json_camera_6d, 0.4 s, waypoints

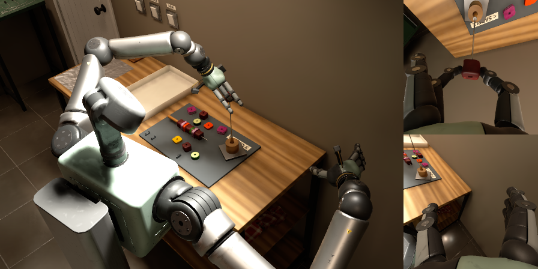R 415 84 1255, 12 -30 95, 91 -35 -23, 126, tips 0 -75 145, 23 74 147, 0 74 147, -23 74 147. L 102 -151 1564, 55 55 63, -27 -60 75, 29, tips 0 24 144, 23 -87 141, 0 -22 146, -23 -87 141. Base. Camera 1249, -9 -74 -66
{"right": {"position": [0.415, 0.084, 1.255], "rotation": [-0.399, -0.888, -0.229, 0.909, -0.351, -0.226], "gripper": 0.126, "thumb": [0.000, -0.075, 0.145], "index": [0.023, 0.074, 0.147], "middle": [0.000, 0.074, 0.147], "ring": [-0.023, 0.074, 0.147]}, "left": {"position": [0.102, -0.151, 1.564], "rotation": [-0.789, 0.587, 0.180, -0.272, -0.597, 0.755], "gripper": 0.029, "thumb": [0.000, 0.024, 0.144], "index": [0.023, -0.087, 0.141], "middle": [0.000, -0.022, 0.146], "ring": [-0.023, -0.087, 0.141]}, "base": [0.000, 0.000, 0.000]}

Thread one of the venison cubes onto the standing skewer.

{"right": {"position": [0.415, 0.084, 1.255], "rotation": [-0.400, -0.888, -0.228, 0.909, -0.351, -0.226], "gripper": 0.126, "thumb": [0.000, -0.075, 0.145], "index": [0.023, 0.074, 0.147], "middle": [0.000, 0.074, 0.147], "ring": [-0.023, 0.074, 0.147]}, "left": {"position": [0.111, -0.075, 1.633], "rotation": [-0.789, 0.587, 0.180, -0.272, -0.597, 0.755], "gripper": 0.014, "thumb": [0.000, 0.018, 0.143], "index": [0.023, -0.087, 0.141], "middle": [0.000, -0.013, 0.144], "ring": [-0.023, -0.087, 0.141]}, "base": [0.000, 0.000, 0.000]}
